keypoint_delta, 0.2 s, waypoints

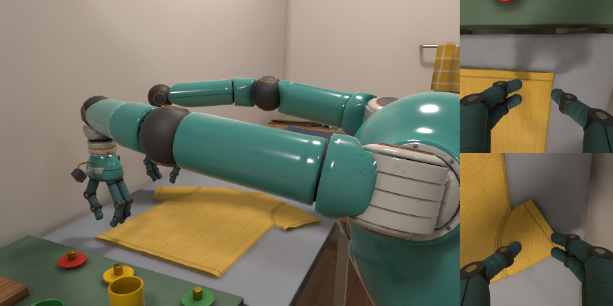R -196 370 1117, -1 100 1, -88 -1 48, 40, tips 0 -29 145, 12 28 146, -12 28 146. L -275 368 828, 0 100 -1, -87 1 50, 39, tips 0 29 145, 12 -27 147, -12 -28 147. Base. Camera 425, 0 26 97, 100 1 0

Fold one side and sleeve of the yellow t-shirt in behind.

R499514500504500499496500503t500500500i500500500m500500500 L499515501497500503505500498t500500500i500500500m500500500 B500500500
